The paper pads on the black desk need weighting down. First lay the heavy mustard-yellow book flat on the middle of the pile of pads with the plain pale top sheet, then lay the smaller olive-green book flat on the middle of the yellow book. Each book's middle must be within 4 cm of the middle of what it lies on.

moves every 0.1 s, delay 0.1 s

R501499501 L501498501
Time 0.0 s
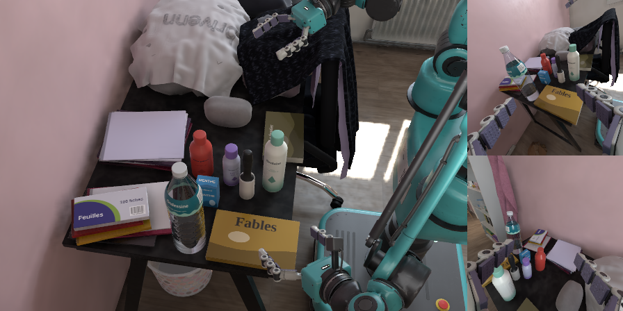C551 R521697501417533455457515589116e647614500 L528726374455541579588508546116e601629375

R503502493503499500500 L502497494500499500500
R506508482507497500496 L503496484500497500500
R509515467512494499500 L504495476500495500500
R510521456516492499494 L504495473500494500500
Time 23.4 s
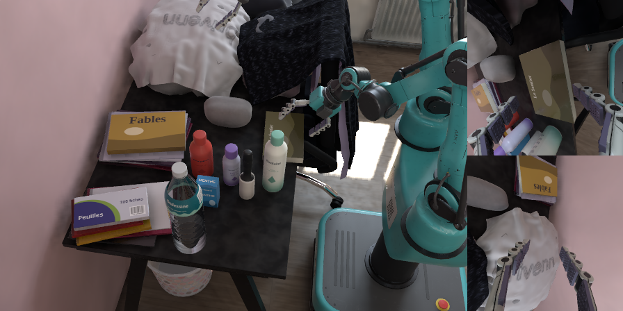C551 R483714560434575498427435521065e621655514 L548774503447584512583554491107e620653434

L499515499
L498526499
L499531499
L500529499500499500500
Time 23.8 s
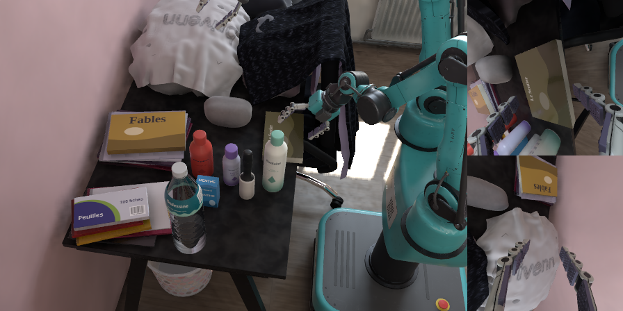C551 R483714560434575498427435521065e621655514 L548779503447584512583554491107e617655438

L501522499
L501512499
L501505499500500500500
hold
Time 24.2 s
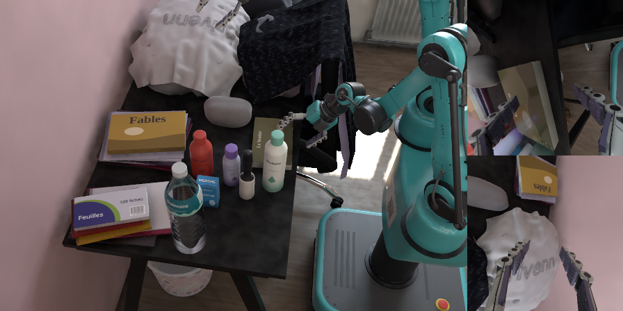C551 R483714560434575498427435521065e621655514 L548789503446584511583555491107e612660447

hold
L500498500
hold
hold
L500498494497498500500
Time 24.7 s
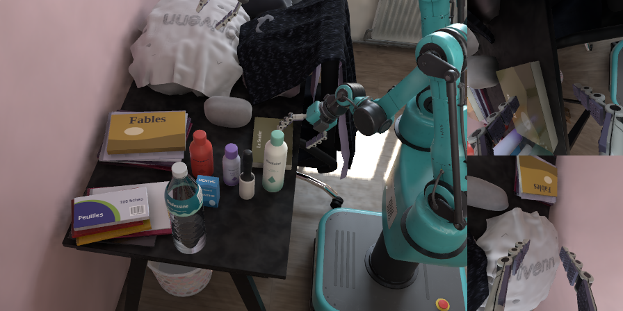C551 R483714560434575498427435521065e621655514 L548789503446584511583555491107e612660447

L499497489494496500503
L496497485491494501500
L493498483489492501500
L492499485490493501500
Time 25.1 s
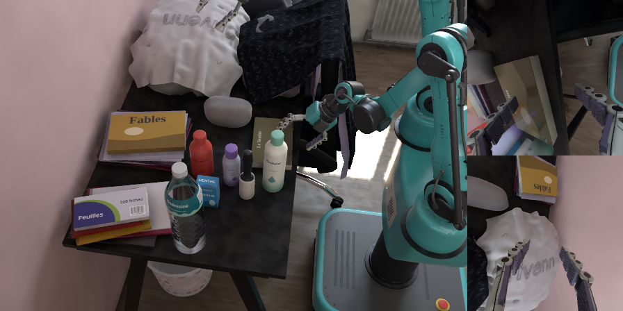C551 R483714560434575498427435521065e621655514 L547789500446584504584554491110e612660448

L493500489492494501500
L496500493
hold
hold
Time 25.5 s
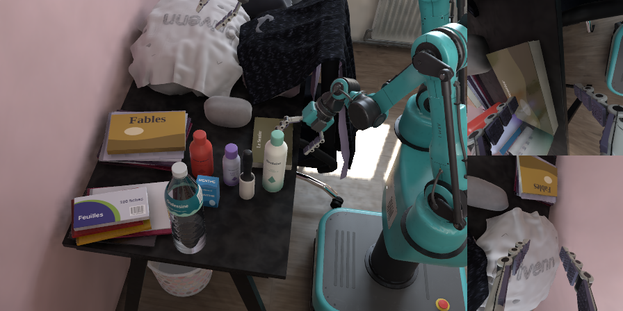C551 R483714560434575498427435521065e621655514 L544789496445583491584554492110e610662450

hold
L500499499
L499501499
L498503499
L498504500
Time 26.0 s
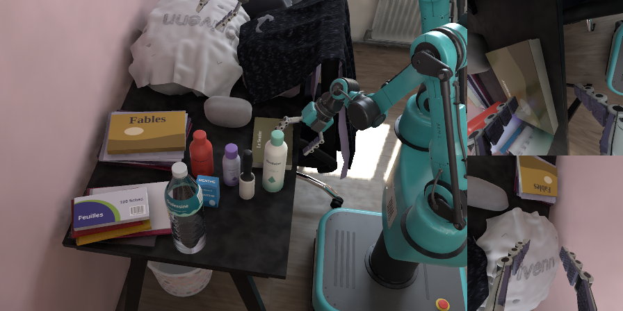C551 R483714560434575498427435521065e621655514 L544790495445583491584554492110e610662451

L499504500
L500505499
L501505499
L501505499
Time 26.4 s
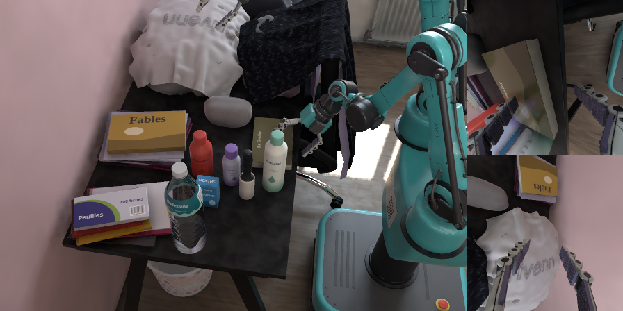C551 R483714560434575498427435521065e621655514 L543792496445583491584554492110e609663452

L501505499
L501499499500500500500
hold
L501498499
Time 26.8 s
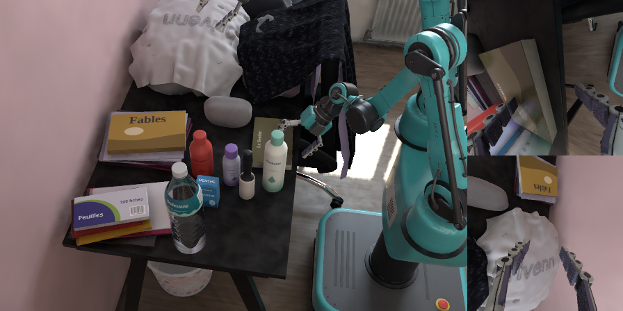C551 R483714560434575498427435521065e621655514 L543793496444582491583556492110e608664453

hold
hold
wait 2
L502500499
L505501499
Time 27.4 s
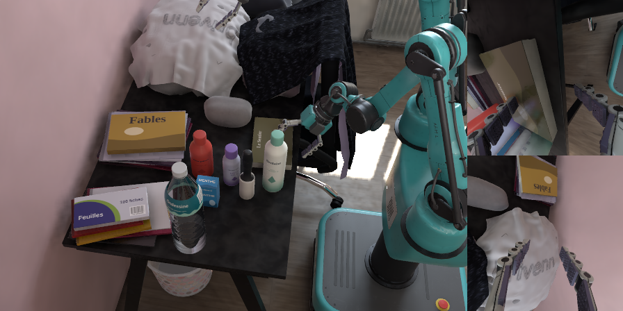C551 R483714560434575498427435521065e621655514 L543793496444583491583555492110e608664453

L512501497
L519500496499500499500
L523500496
L523500496
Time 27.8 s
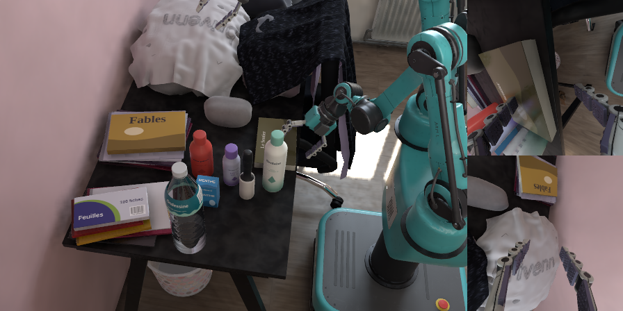C551 R483714560434575498427435521065e621655514 L547793495444582491583555492111e610664454

L523500495
L522500495
L518501496
L512500497
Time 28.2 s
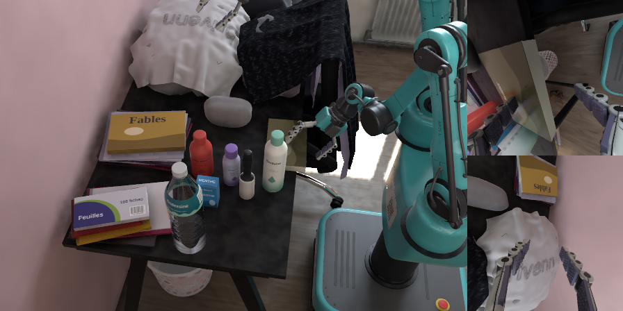C551 R483714560434575498427435521065e621655514 L555793494444582490583555492111e613662453

L507495498
L502491499
L492491501
L482495502
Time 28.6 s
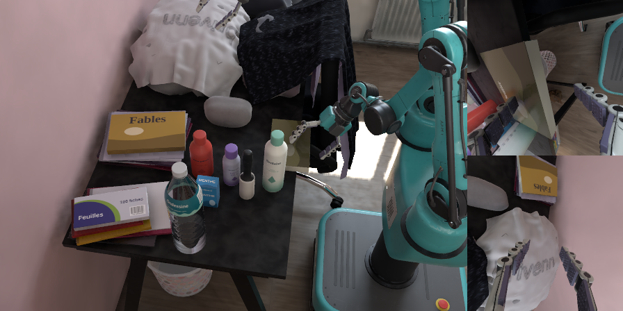C551 R483714560434575498427435521065e621655514 L557791493445583490583554492110e615661452

L478498503
L480500502
L488500501
L495499500
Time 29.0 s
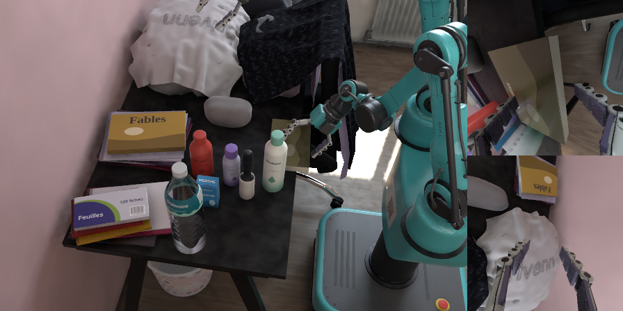C551 R483714560434575498427435521065e621655514 L550791494445583490584554492110e612662451

hold
hold
hold
L494499500501502500500
L489499500501503500460
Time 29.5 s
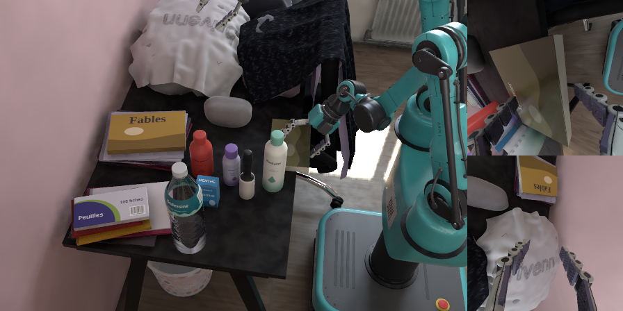C551 R483714560434575498427435521065e621655514 L549791495445583490584554491110e612662452

L490499500501503500460
L495499499501501501460
L500499499500501501460
L500503499500500499490
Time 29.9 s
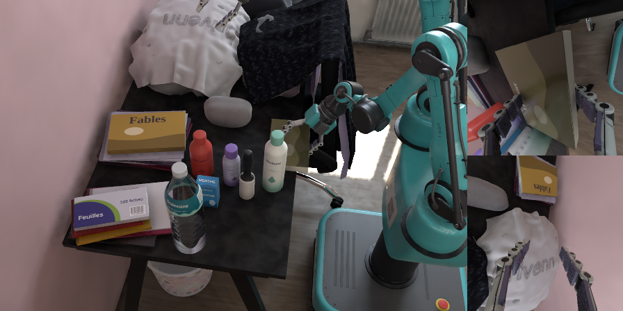C551 R483714560433575498427435521065e621655514 L546790495443582493582557490091e611662451

L499505500499500496490
L498506500499500494490
L499503500499500494490
L499499500499500494490
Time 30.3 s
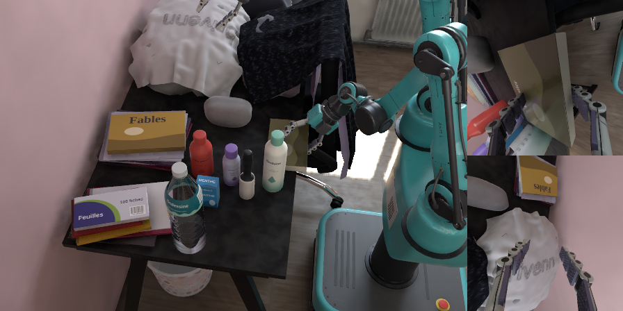C551 R483714560433575498427435521065e621655514 L546789495440580494580559490083e611662451

L501497500499500493490
L502496500498500493490
L503495500499500494490
L504495499499500495490
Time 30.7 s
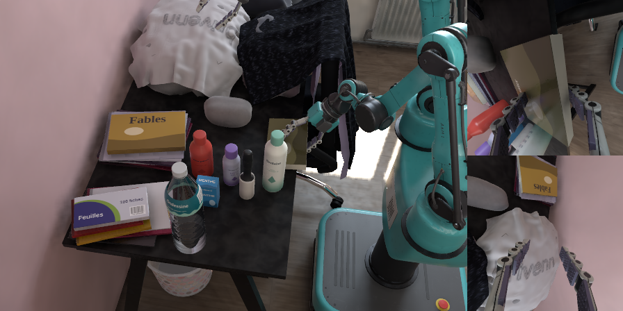C551 R483714560434575498427435521065e621655514 L547787495442581494581558490074e613660448

L505494499499500496490
L505492499499500496490
L504491499499500496490
L504490499499500496460
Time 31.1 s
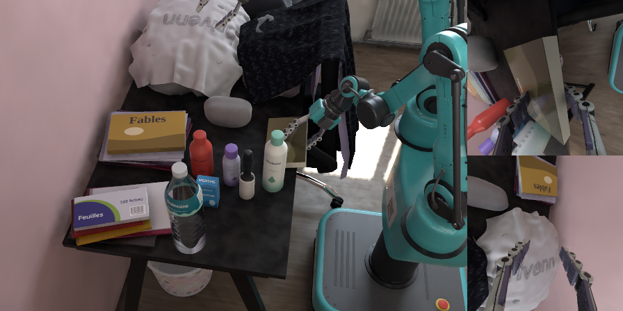C551 R483714560434575498427435521065e621655514 L548784495442581493581557490065e615659446

L503489499499500497490
L502488499499500497490
L501489499499500495490
L499488500499500495460
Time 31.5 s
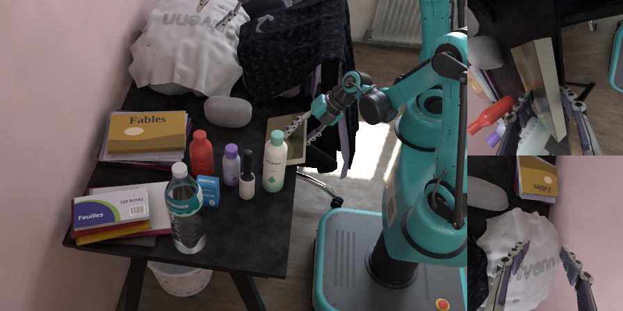C551 R483714560434575498427435521065e621655514 L548780495442581493581558490050e617656442

L497485500
L495484500499500497490
L492483500499501496490
L489483501499501496490
